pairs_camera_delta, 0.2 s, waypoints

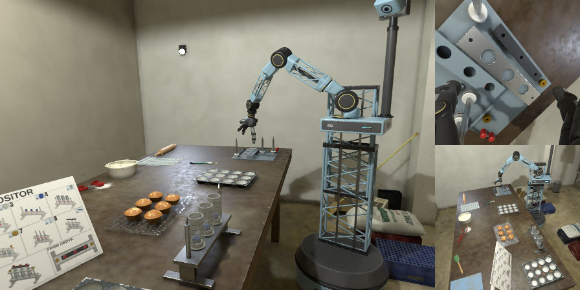R 258 -71 2356, -8 90 43, -40 -42 81, 152, tips 0 -89 176, 30 122 159, 0 88 178, -30 124 157. Base. Camera 566, -3 -98 -20

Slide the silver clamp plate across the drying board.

position x=+2 y=+8 z=+14 rotation rx=+1.9 ry=+10.8 rz=+1.9 thumb thumb_x=+0 thumb_y=+0 thumb_z=+0 index index_x=+0 index_y=+3 index_z=-3 middle middle_x=+0 middle_y=-1 middle_z=+0 | base forward=+0 left=+0 turn_left=+0.0
